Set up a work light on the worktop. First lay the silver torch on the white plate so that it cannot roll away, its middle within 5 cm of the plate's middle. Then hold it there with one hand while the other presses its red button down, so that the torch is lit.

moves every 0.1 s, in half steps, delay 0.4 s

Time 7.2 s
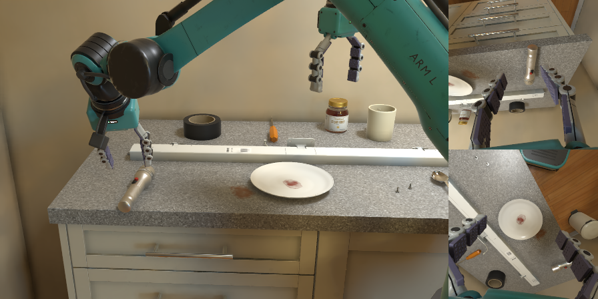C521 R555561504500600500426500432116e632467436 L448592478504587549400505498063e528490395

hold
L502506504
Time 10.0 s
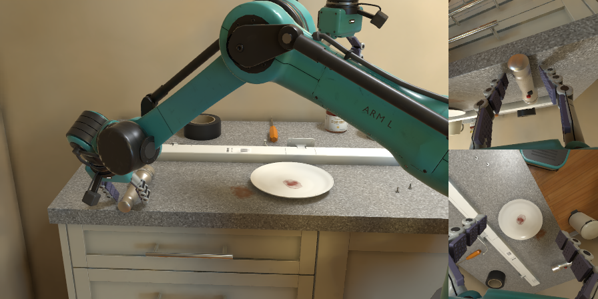C521 R556561504500600500426500432116e632467436 L444621495510580559401501516050e513519407

L502496500
hold
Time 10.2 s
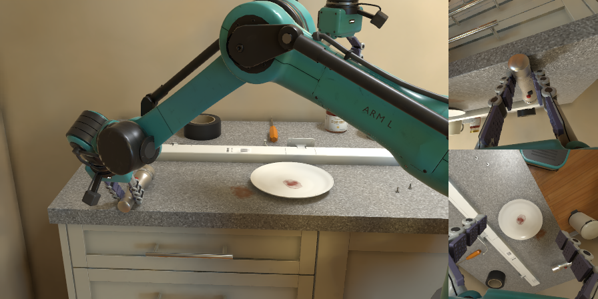C521 R556561504500600500426500432116e632467436 L444621495510580559401501516029e513519407

hold
R521502522500502500486 L506472501500502500500
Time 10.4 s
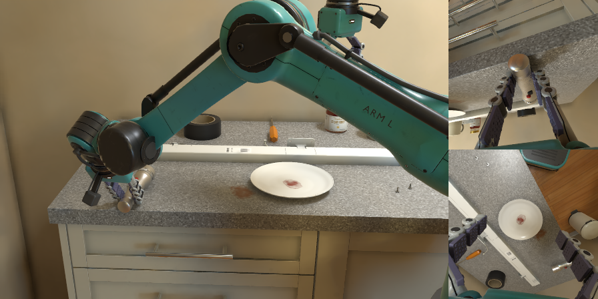C521 R556561504500600500426500432116e632467436 L444621495510580560401500516029e513519407

R542506545500504502464 L514446502500506500500
R566512574500508502500 L541420509500516500500
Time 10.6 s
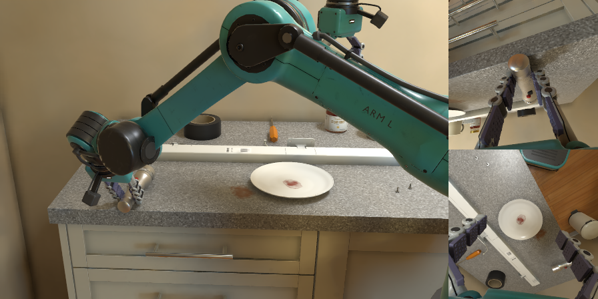C521 R555561504500600500426500432116e632467436 L444621495510580559401500516029e513519407

R582516590498510502460 L570410513502526502500
R590520601500512500460 L600424522502536502500
R590526607500512500460 L620448527500540502500
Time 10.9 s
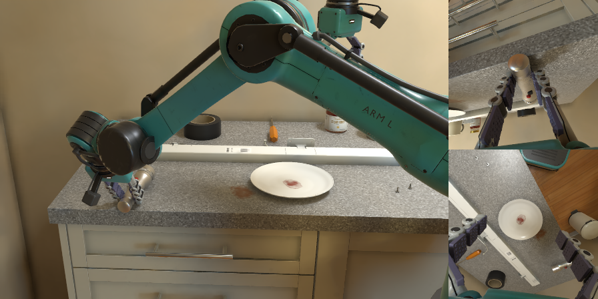C521 R556561504500600500426500432116e632467436 L444621495510580559401500516029e513519407

R584532608500512500472 L631472530500540500500
R570542606500512500462 L635486529500540500500
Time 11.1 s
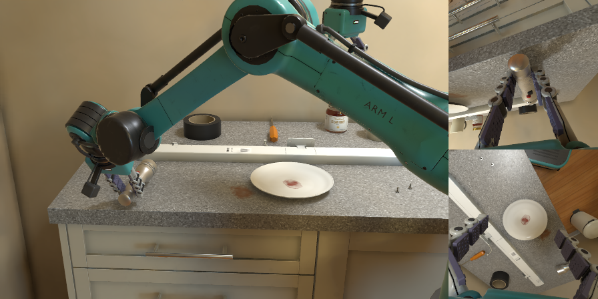C521 R560562510499600500425500434105e633467437 L445615495512580559402501519029e515515407

R531558587500512500500 L637492529500540500500
R483570557500512500475 L637494529500540500500
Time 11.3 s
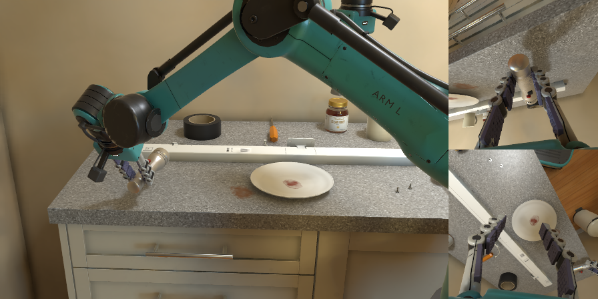C521 R567564518499600499423499436064e633467440 L452609497516580558404500528029e518510407

R435570514500512502500 L637496529500540500500
R404562476502512502500 L635496529502540500500
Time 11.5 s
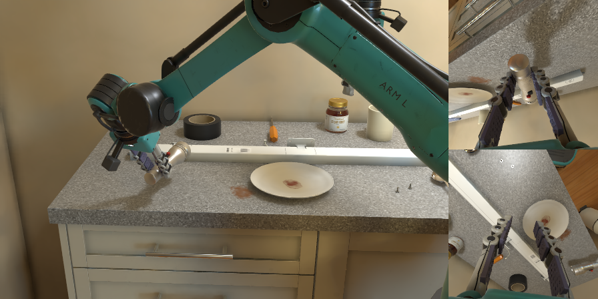C521 R574566527499600499421498439036e632469444 L463606500522580555408499539029e522506408

R387550450502510502500 L635496527502542500500
R383546438500510500500 L637496527502542500500
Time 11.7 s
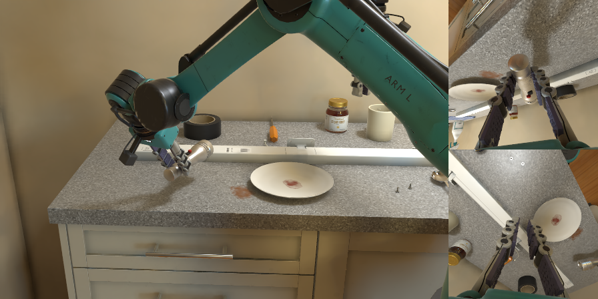C521 R578570535498600498419498442015e631471450 L474606502528581552413499548029e525504410

R383546436500512502500 L637498527500540500500
R387552440498512502500 L635504527500540500500
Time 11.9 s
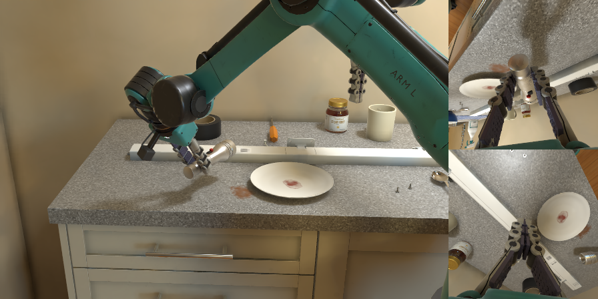C521 R575577538498600498417497444000e627473456 L485605505533581548418499558029e529502412

R400566446 L624518526500538500500
R418576456498506502500 L610530522500536500500
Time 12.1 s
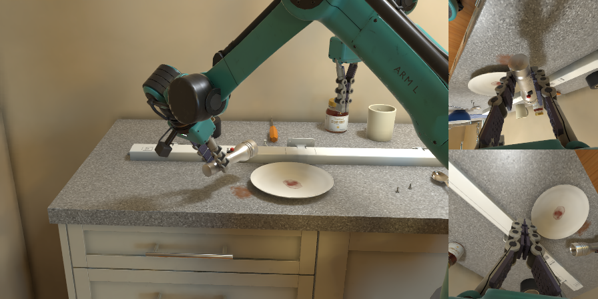C521 R566582535498600499415497447000e623475457 L496606508538581544426498567029e532501414

R444574469 L579540516500526500500
R465560480 L547540508500516500500
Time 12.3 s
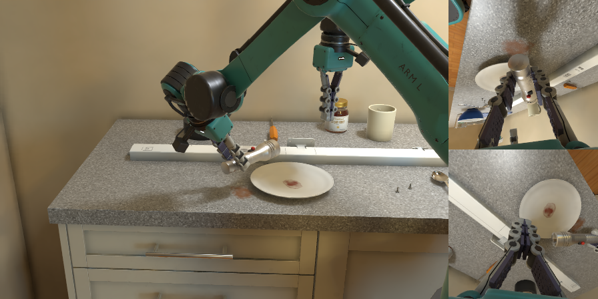C521 R556586530498600499414498450000e618477458 L507606510543581540434498575029e536500417

R485536490 L522528501
hold
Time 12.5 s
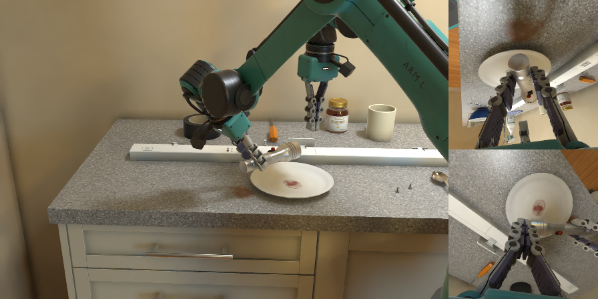C521 R547590525497600499412497452000e613480458 L517607512547581534443498582029e539500420

hold
hold
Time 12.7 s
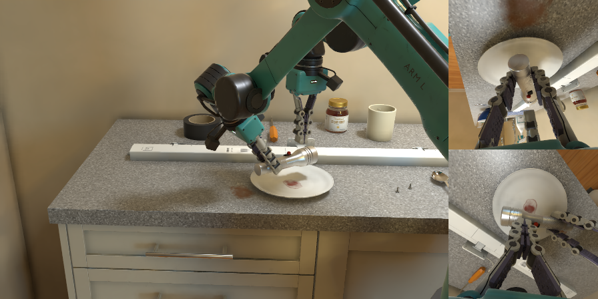C521 R541597522497600498412497453000e608483460 L525610514549582530451498587029e541502423

hold
L500496498502500498500
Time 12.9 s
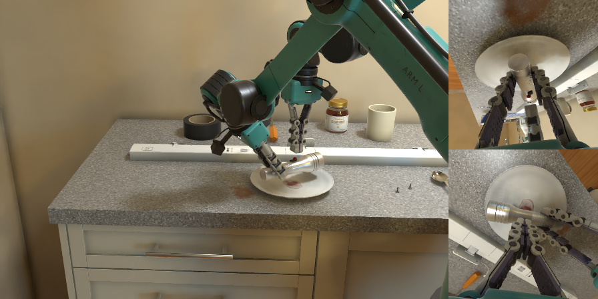C521 R540601522497600498412497453000e606485461 L527613515550582528453498588029e542504425

hold
hold
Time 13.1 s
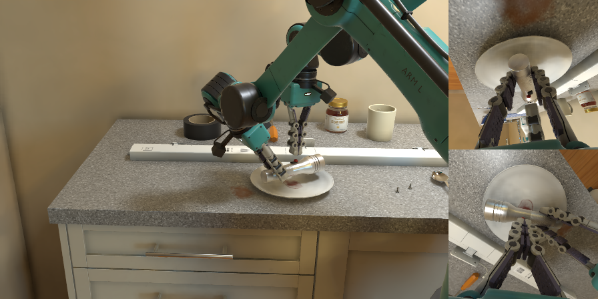C521 R539602521497600498412496453000e606485462 L528614515550582528453498588029e542505425

hold
hold
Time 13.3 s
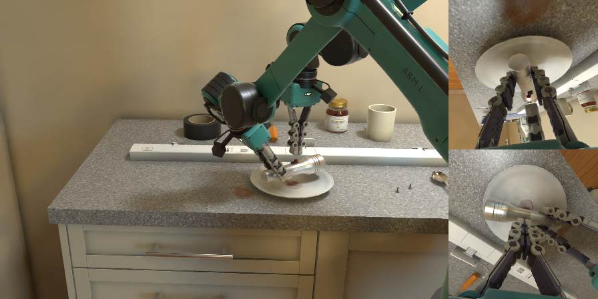C521 R539602521497600498412496453000e606485462 L528614515550582528453498588029e542505425

hold
R501494496
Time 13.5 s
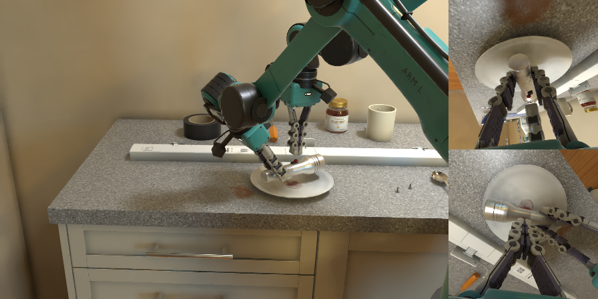C521 R539602521497600498412496453000e606485462 L528614515551581528453498588029e541505425

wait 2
R501494496
hold
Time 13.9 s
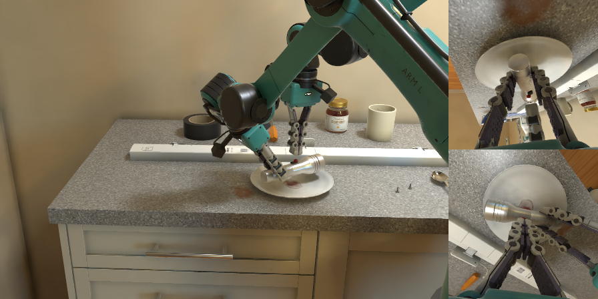C521 R539602521497600498412496454000e606485462 L528614515551581529453498588029e541505425

R502496498
hold
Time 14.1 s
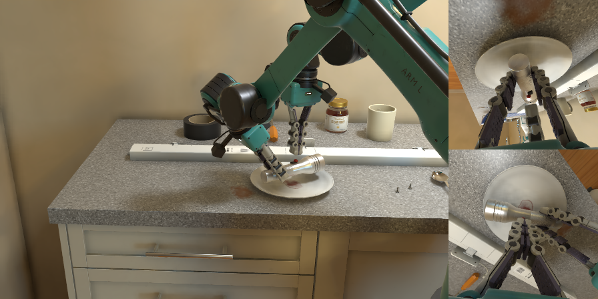C521 R540602521497600498412496453000e606485461 L528614515551581529453498588029e541505425

R502500498 L502498498
R502504498 L502502498
R502508498 L502508498
R500510498 L500510500
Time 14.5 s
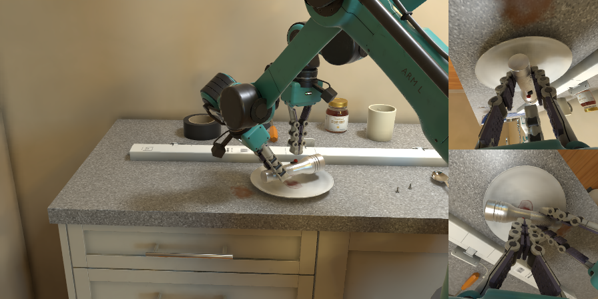C521 R540602521497600498412496453000e606485461 L528614515551581529453498588029e541505425

R500510498 L500510498
R500510498 L500508498
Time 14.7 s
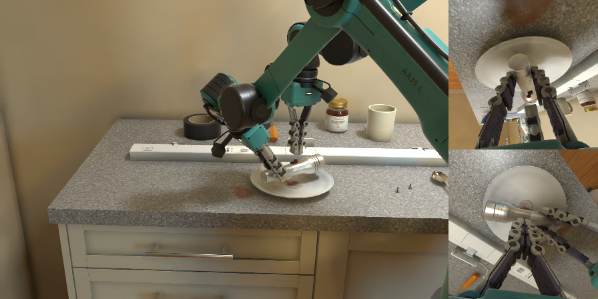C521 R540602521497600498412496453000e606485461 L528614515551581529453498588029e541505425

R502508498 L502506498
R502508498 L502506498
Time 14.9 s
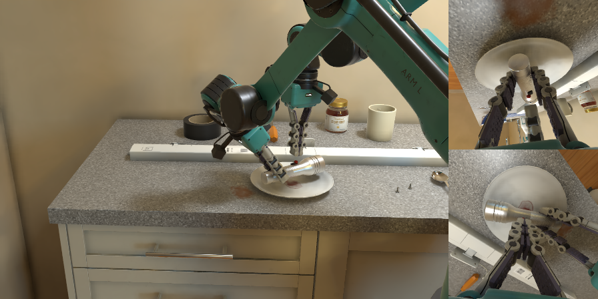C521 R540603521497600498412496453000e606485462 L528616515551581529453498588029e541505425

R502506498 L502506498
R502508498 L500508498
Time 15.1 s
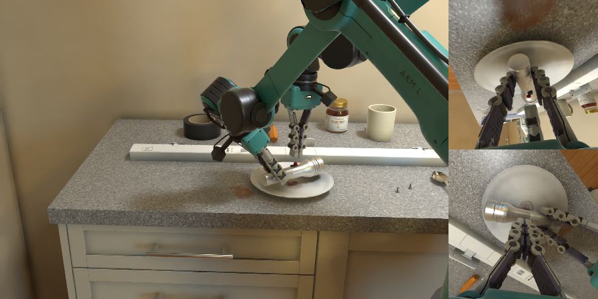C521 R540604521497600498412496453000e605486462 L528616515551581529453498588029e541506426

R502496498 L500496498500500500500
R500494500
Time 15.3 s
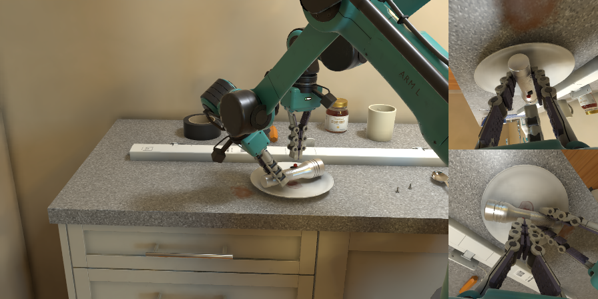C521 R540605521497600498412496453000e605486462 L528617515551581529453498588029e541507426

hold
hold
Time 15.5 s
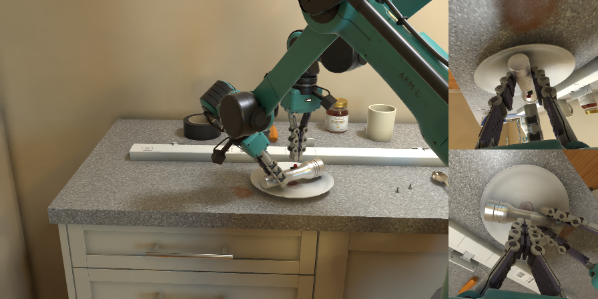C521 R540606521497600498412496453000e605486463 L528618515551581529453498588029e540507426

hold
hold
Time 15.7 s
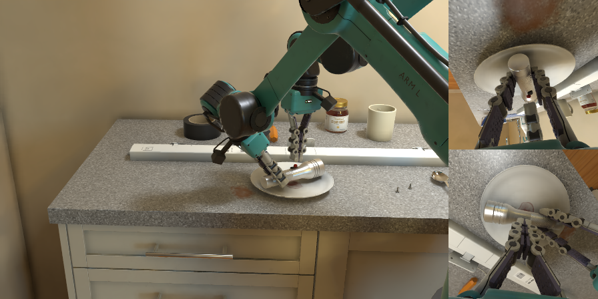C521 R540606521497600498412496453000e604487463 L528618515551581529453498588029e540508426

L502496498
R502500498 L502496498500500502500
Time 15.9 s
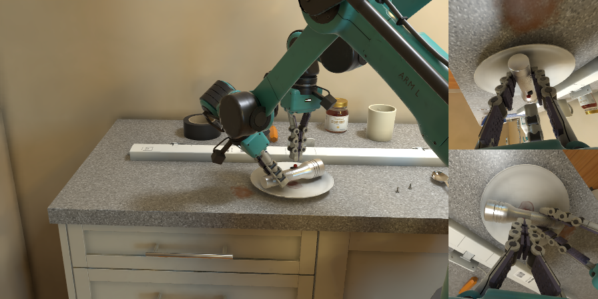C521 R540606521497600498412496453000e605487463 L528618515551581529453498588029e540507426

R502504498
R502506498
R500508498
R500508498
R500508498
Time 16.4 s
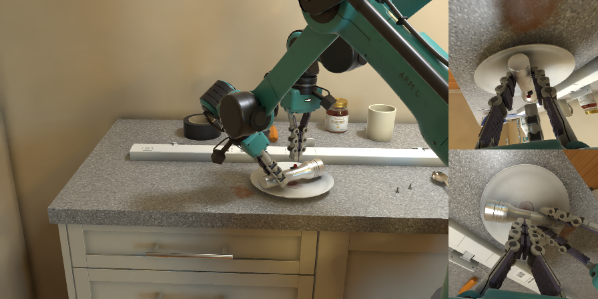C521 R540606521497600498412496453000e605486463 L528618515551581529453498588029e540507426

R502508498
R502508498
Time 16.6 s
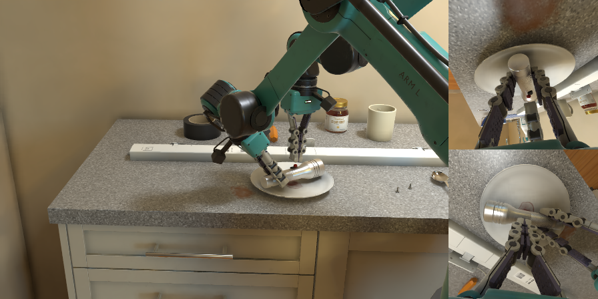C521 R540607521497600498412496453000e604487463 L528618515551581529453498588029e540507426

R502508498
R502508498
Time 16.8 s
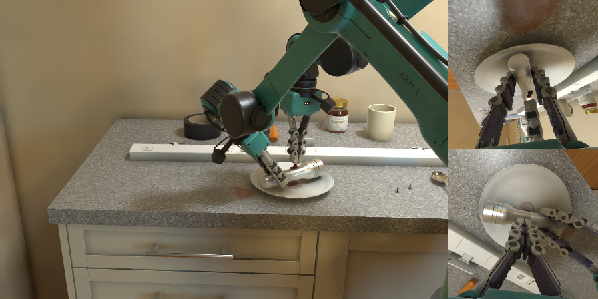C521 R539608521497600498412496453000e604487463 L528618515551581529453498588029e540507426

R502508498
R502510498
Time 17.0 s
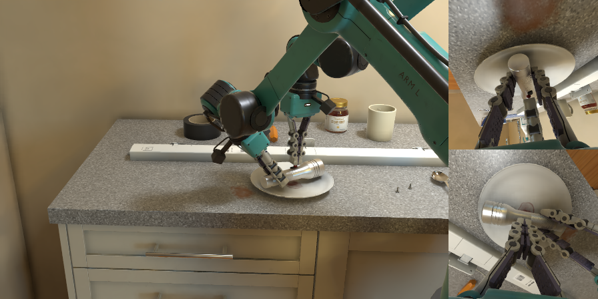C521 R539609521497600498412496453000e604488464 L528618515551581529453498588029e540507426

R502496498 L502496498500500500500
hold
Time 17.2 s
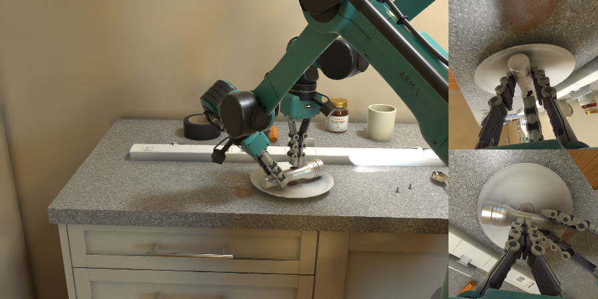C521 R540610521497600498412496453000e603488464 L528618515551581529453498588029e540507426

hold
hold
hold
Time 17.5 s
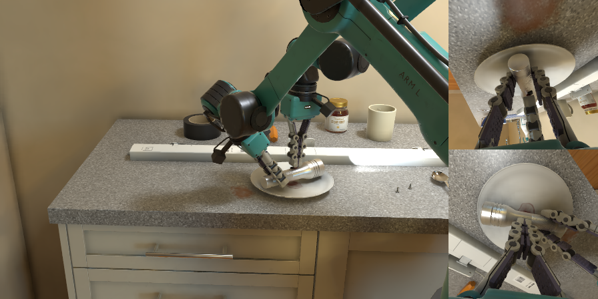C521 R540610521496600498412496453000e603488464 L528618515551581529453498588029e540507426

hold
R500486498
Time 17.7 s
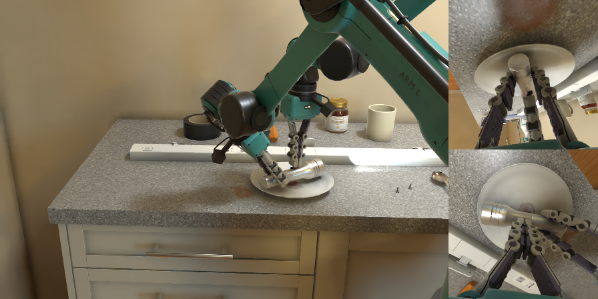C521 R540610521497600498412496453000e603488464 L528618515551581529453498588029e541507426

R500474498 L502496500500500500521
R500472498
hold
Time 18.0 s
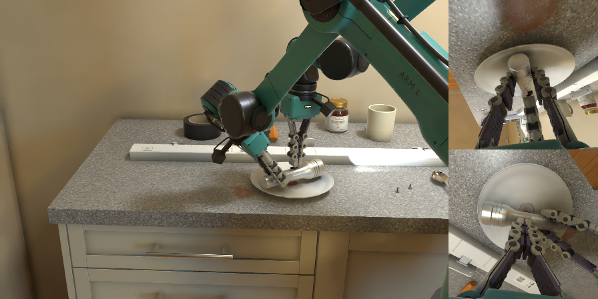C521 R540610521497600498412496453000e603488464 L528618515551581529453498588029e541507426

L500498498
hold
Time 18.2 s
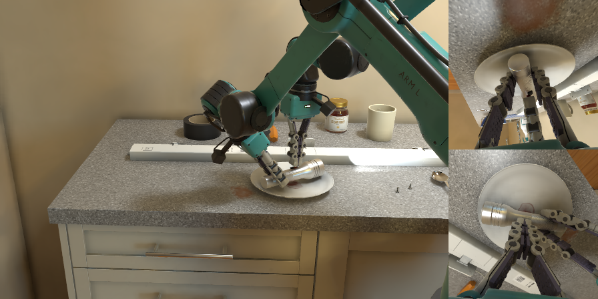C521 R539609521497600498412496453000e603488464 L528618515551581529453498588029e541507426

hold
R502494500 L499494496
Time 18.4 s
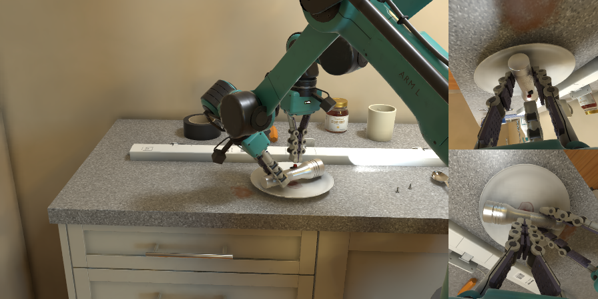C521 R539607521497600498412496453000e604487463 L528618515551581529453498588042e541507426

R504474499 L491478491
R508450503500500500513 L478456485500500500512
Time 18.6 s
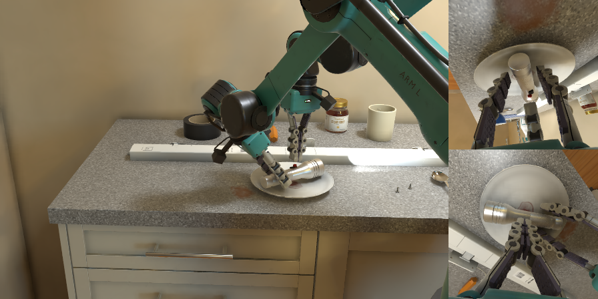C521 R539606521497600498412496453000e604487463 L528618515551581529453498588050e541507426

R521424509 L467428480
R537412518500500500540 L465404476500500500518
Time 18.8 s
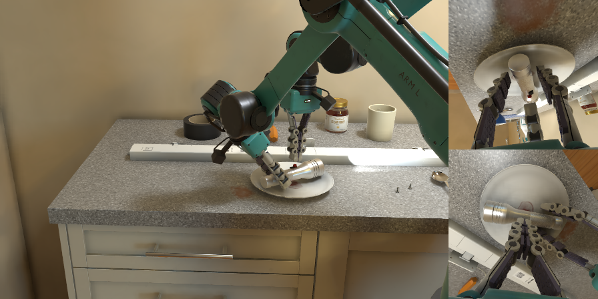C521 R539606521497600498412496453000e604487463 L528618515551581529453498588050e540507426

R554416525500500500537 L471394479
R562428528502500500527 L480396486
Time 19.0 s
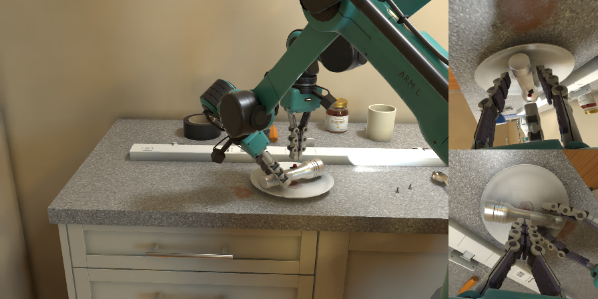C521 R540605521497600498412496453000e605486463 L527617514551581529453498588050e541507426

R558448527 L487414492
R545462522 L493434495
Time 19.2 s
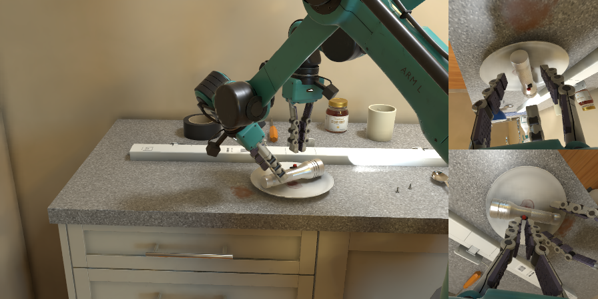C521 R541599522497600498412496454018e607484461 L524611513551581529453498588065e540504424

R528478515500500500500 L496460497
L499478496
